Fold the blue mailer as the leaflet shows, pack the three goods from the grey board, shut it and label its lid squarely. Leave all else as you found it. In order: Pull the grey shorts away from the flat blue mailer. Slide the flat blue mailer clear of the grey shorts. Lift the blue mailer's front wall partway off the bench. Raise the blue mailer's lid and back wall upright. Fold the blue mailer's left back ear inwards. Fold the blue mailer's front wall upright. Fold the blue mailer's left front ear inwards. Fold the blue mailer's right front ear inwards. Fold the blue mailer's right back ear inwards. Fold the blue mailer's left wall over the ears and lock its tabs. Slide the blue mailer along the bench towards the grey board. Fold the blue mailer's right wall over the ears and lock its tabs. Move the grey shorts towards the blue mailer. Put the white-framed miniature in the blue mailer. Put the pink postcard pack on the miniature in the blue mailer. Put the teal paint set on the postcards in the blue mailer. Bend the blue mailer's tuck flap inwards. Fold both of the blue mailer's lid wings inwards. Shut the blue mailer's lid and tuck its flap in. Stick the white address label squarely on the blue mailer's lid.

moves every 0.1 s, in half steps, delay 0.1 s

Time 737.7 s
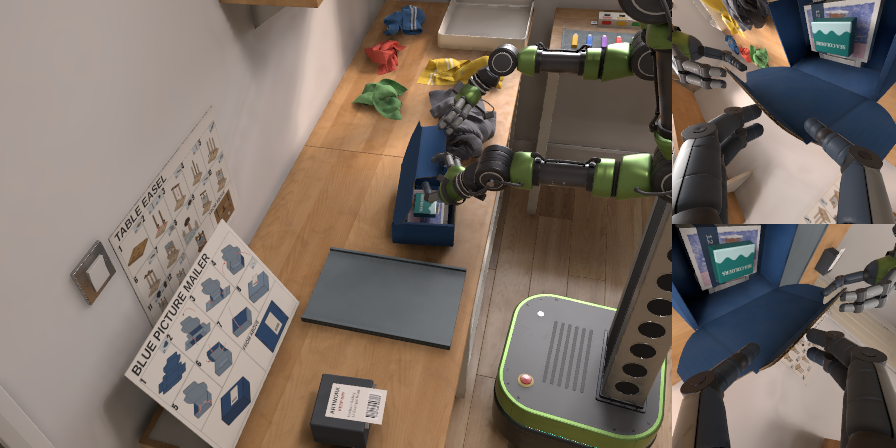C543 R547739589432540438521430432051t500465645i512533647m488533646e669692582 L536739544468540586451570449048t500533646i512466647m488469646e641688474

R466462578476514473500 L437460447511486464500i500502500
R473478569502492492500 L448476452494506492500i500504500
R481496553529472509500 L466494463479522518500i500504500
R486504540544460521500 L477506468469530534500
R491508535549458527500 L483508469468534539500
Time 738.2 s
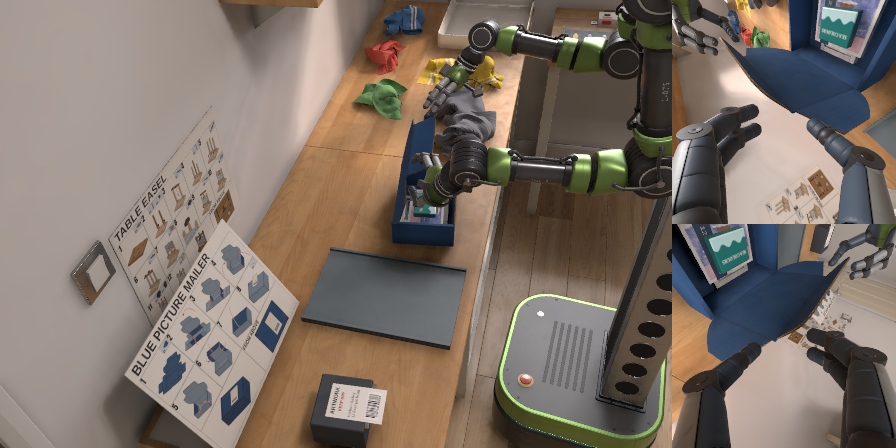C543 R541733603434542438505420440050t500466646i512533647m488533646e655693587 L525733536470543585469580448051t500534646i512465646m488468646e633691481

R491508535551458527500 L485510469465534541500
R491510537549458527500 L483510469465534541500
R487510538549458527500 L481510470466534539500
R487510538549458527500 L481510470466534539500
R489510536551458527500 L480510472468534539500
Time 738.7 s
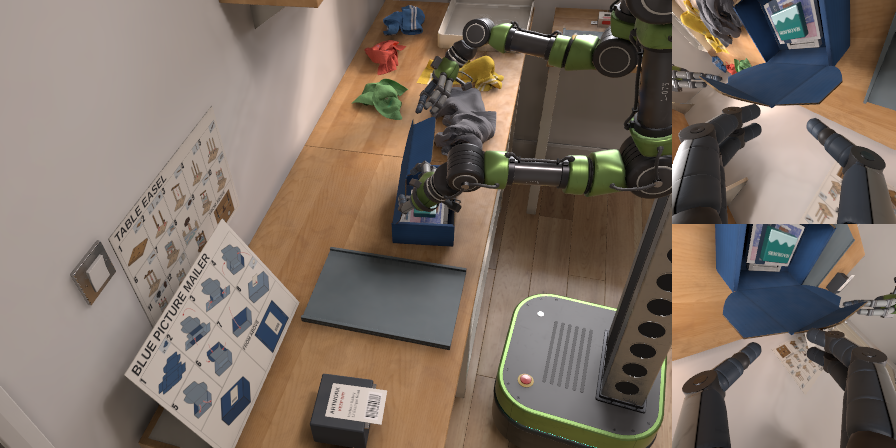C543 R539735610445554436539448424050t500466646i512533647m488533646e651693590 L521735529476555580437554444050t500534646i512466646m488468646e631691482

R490518533548460524500 L482518473470532538500
R486536530540466520500 L481536479473528533500
R486540523529476515500 L485542484480520524500
R492532515 L490532491
hold
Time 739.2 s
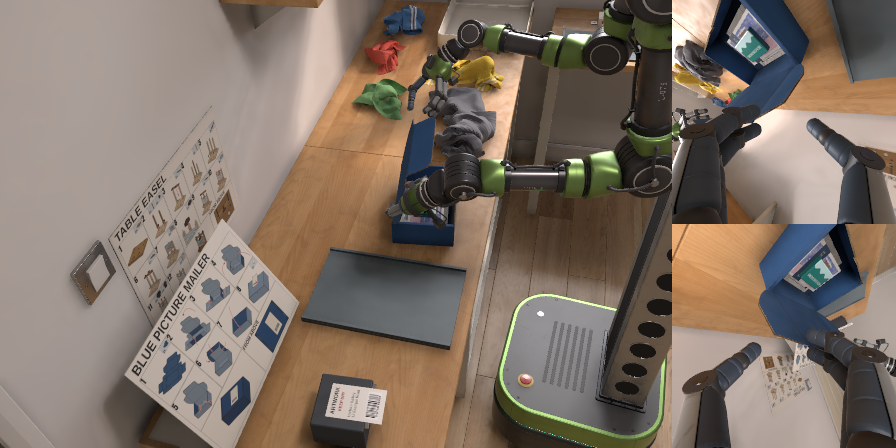C543 R536741617453565440565480427050t500466646i512533647m488533646e647692592 L517740525478565573416525453050t500534646i512466646m488468646e630691483

hold
hold
hold
hold
R500498498
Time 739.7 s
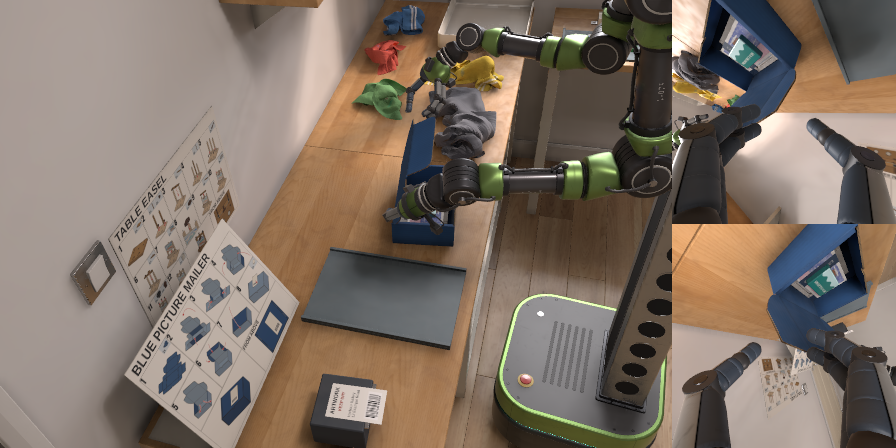C543 R535743618453566441567483427050t500466646i512533647m488533646e647692593 L516742524478566572414522453050t500534646i512466646m488468646e629691483

hold
L501498502
hold
hold
hold
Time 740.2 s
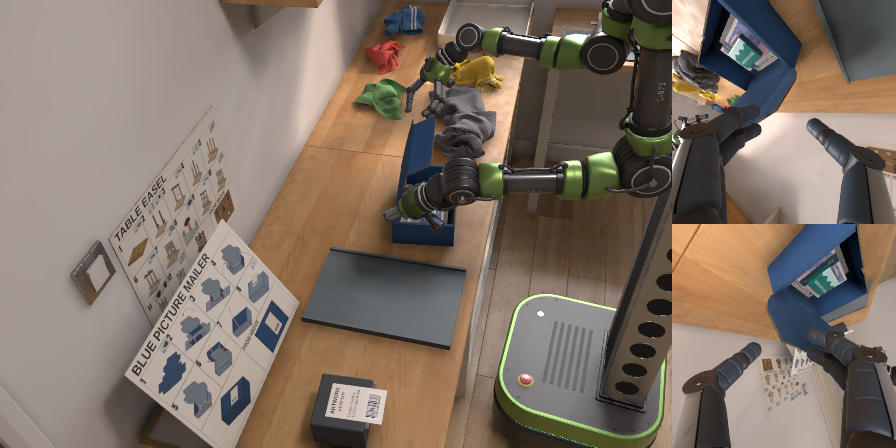C543 R535742618453566441567483427050t500466646i512533647m488533646e647692593 L516742524478566572414522453050t500534646i512466646m488468646e629691483

R502504499501498513500t500504500i500496500m500496500 L517504498503492513500t500495499i500504500m500504500
R501508496502498523500t500512500i500488500m500488500 L532510497506486524500t500488499i500512500m500512500
R497516487504498526500t500512500i500488500 L537518509508486527500t500488500
R492520473503500519500i500493500m500493500 L525520525505490522500t500490500i500512500m500510500
R487524460t500507498i500495499m500495499 L510524542t500495499i500504499m500504499
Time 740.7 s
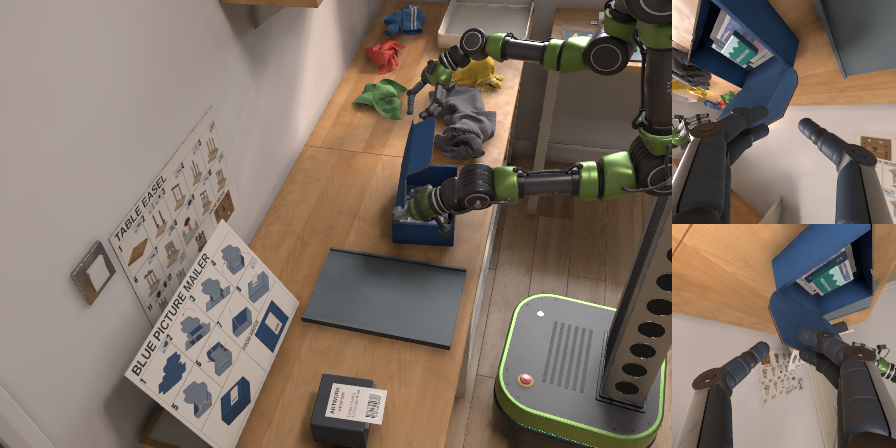C543 R535744617447561442569491428029t500477646i512523647m488523646e648692592 L520744525466561572415514449029t500523645i512476646m488478646e636690482

R483528453t500503500i500497500m500497500 L498526549t500498500i500502500m500502500
R484522457496504499500t500506498i500496499m500496499 L495524546502496499500t500496499i500503499m500503499
R488518466493508494500t500513495i500490497m500491497 L495518536506492493500t500488496i500509498m500509498
R497510479490514491500t500519492i500485495m500486495 L501510521509486488500t500481492i500514495m500514495
R504504491487518486500t500511496i500491497m500491497 L506504508510482484500t500486494i500511496m500511496
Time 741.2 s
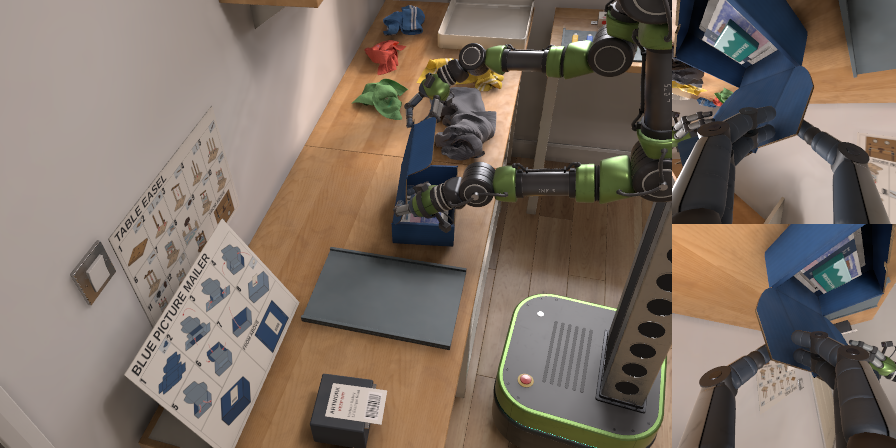C543 R531749609445560442567491426011t500487642i512514645m488516645e649692590 L519749534463559572417514446012t500514643i512485645m488485645e635690478

R507500496485522484500t500501501i500500501m500497500 L508500500511478480500t500508504i500494503m500496502
R507500498483524484500t500496503i500506503m500499501 L509498498511478480500t500512505m500495502
R512504495483530485500t500496502i500507503m500500501 L513502499511474482500t500512505m500495503
R518506492484536488500t500497501 L518506500510470486500t500507502m500497501
R521506489484542490500i500504501m500500501 L520506503511466488500i500499500m500500501
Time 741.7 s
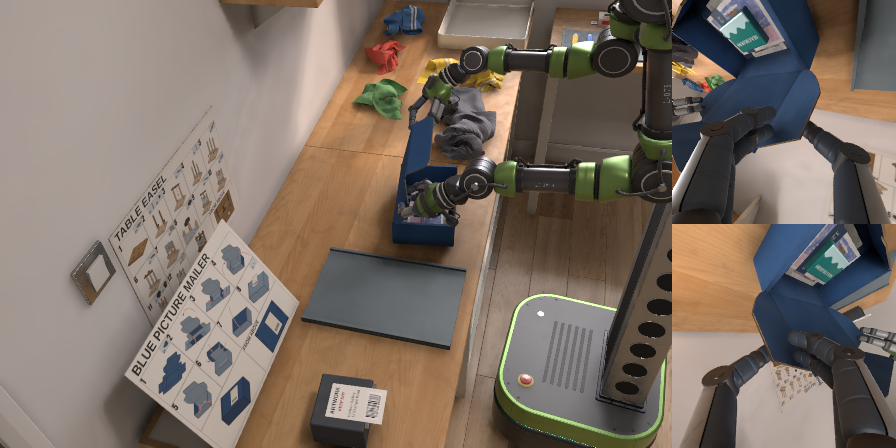C543 R533749608441559445553476418013t500485644i512514645m488517646e651693589 L521749534459558570429528435023t500522647i512483647m488481647e634690477

R524506485482544489500t500499500 L522504503514464487500t500501500m500501499
R520504484478544488500m500500501 L521502505518464484500t500499500
R519502482474542487500i500502500 L521500507521464482500t500497499
R517502482472540489500 L522500512523466483500t500496499
R517502480469538490500t500501500 L521500515525466483500t500495498
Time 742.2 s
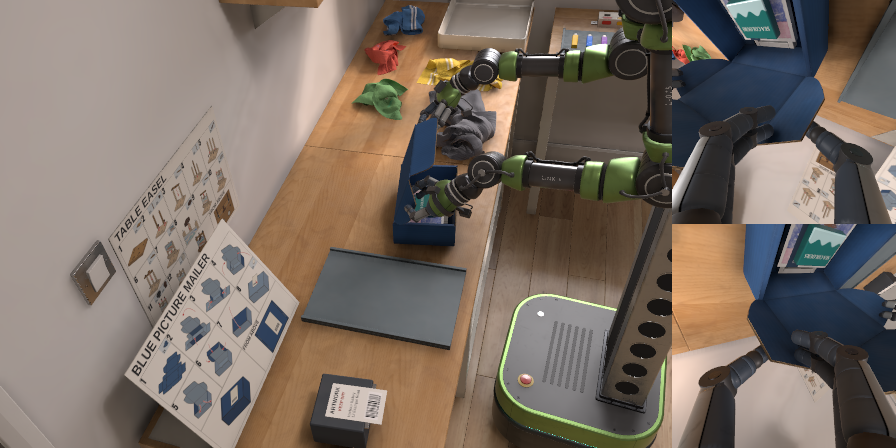C543 R537750605431557455525461411019t500482645i512517646m488519647e658693586 L525750535448556565451542424026t500525647i512482647m488481647e636689473

R518502478469538492500t500501500m500500499 L520500517526466488500t500494498m500501500
R516502475468540494500t500502500m500499499 L520500519525464490500t500494498
R515502473471540499500i500499500 L519500521524462494500i500502499m500502499
R512502470473542502500t500504499i500498500m500497499 L517498523522460495500t500492498i500504499m500504499
R510502469476544504500t500505499 L515498524521460497500t500489496i500507498m500506498
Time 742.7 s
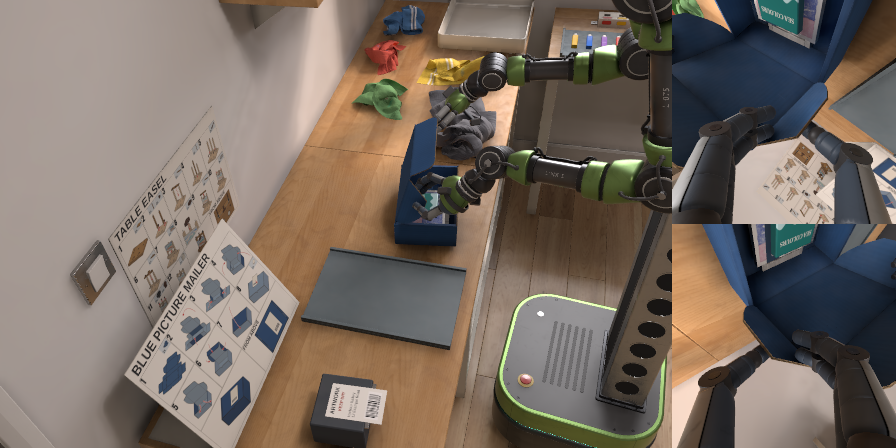C543 R539750601422551465500443418020t500481646i512517646m488519647e663692584 L528751538436550559475558423022t500522646i512483646m488482646e635689469

R505500470478544505500 L510496525521460499500m500506498
R503500470480544505500t500503499 L510498527521460499500t500493498
R502498474480542505500t500501499i500501500m500498499 L508496527518462500500t500496499i500500501m500503499
R503500480486532505500m500499500 L508496518512472501500t500498500i500498501
R503498488491518504500 Lt500500501i500497501m500501500
